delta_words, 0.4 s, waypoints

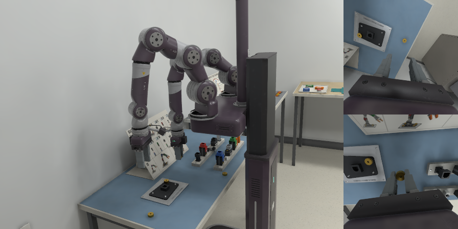R -11 650 1386, 1 100 1, 39 -1 92, 23. L -155 512 1064, 0 100 1, -31 1 -95, 48. Base. Camera 762, -2 29 96, 100 8 0

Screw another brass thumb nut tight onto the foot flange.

R left 27 down 29 near 94 ccw 31 close 17 L right 0 B500500500
